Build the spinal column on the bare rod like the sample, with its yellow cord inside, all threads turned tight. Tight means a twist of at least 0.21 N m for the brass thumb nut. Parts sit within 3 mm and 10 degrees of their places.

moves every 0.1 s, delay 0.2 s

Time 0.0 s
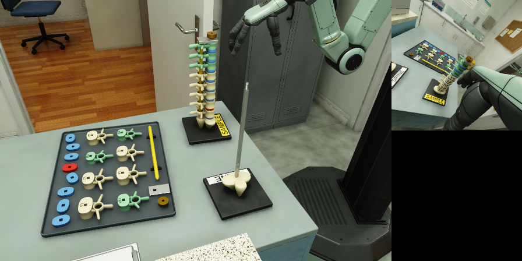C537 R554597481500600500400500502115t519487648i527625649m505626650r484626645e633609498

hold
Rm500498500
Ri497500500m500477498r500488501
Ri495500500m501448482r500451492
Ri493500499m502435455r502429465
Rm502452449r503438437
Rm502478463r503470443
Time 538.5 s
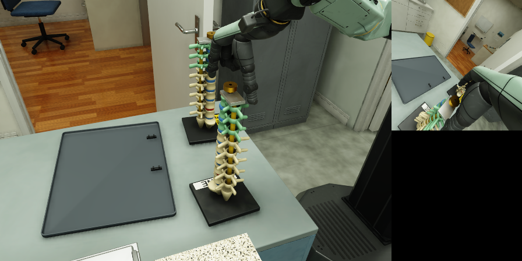C537 R525580397500600500444500583082t520487648i520624649m508552589r487548579e611550422

R501499501t500504501i500491501
R502497502500499500500t500507501i500488501
R501497502500487500500t500510501i500487501
R500499501500471499500t500510500i500489500
R500500501500461500500t499511500i499489500
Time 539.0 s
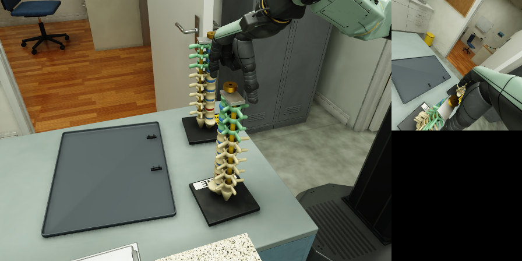C537 R525579398500600500441500581072t520492649i520614650m508552590r487548580e613552424

R499499502499459500500t499511500i499489494
R499500501499459500500t500511500i500490489
R498500500499459501500t500510495i502490484
R499500500499461501500t501511488i503491486
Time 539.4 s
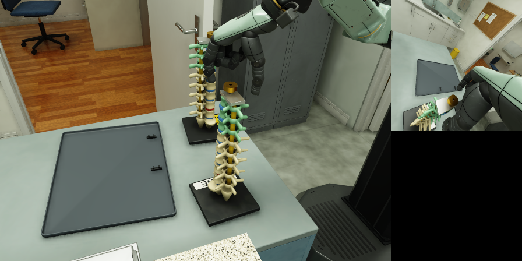C537 R525579398501600501409500542054t519504649i519601649m508552590r487548580e619560431

R499500500499462500500t501510484i502491491
R499500500499462500500t502508485i502491497
R498500500499461500500t502508490i501497499
R498500500499462500500t501509496i500497500
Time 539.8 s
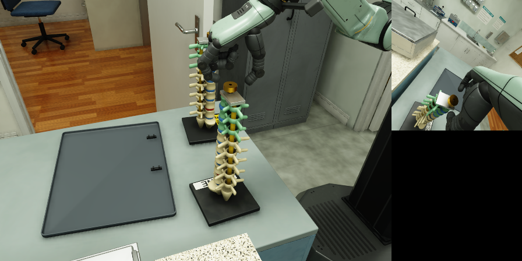C537 R525579398500600501402500482033t521518638i522588631m508552590r487548580e621564441

R499500499499462499500t500500501
R499500499500462499500t500497500
R499502500499461499500t500499499i500499500
R499505500499460499500t500505499
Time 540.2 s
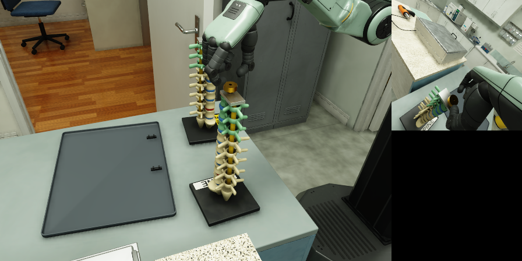C537 R524579398499600501429500430021t522527630i523583631m508552590r487548580e615562446

R499506499499461499500t500504499
R500506499499461499500t500505500
R500506499500462499500t500502499i500497499m500500499r500500499
R500505499500465500500t500501500i500499500m500501500r500501500
